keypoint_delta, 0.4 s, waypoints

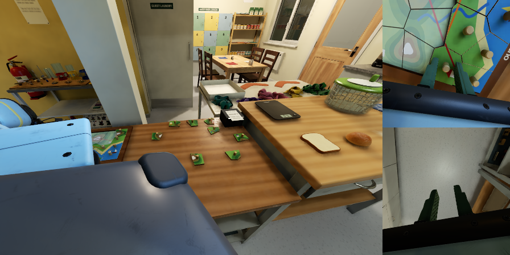R 427 274 -237, 0 100 0, -56 0 83, 30. L -649 479 441, 17 98 6, 29 1 -96, 31. Base. Head 56 38. Camera 514, 0 61 79, 100 0 0

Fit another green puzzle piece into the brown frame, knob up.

R500500500500500500500500500 L502488501500499499499499499 B500500500 E500500
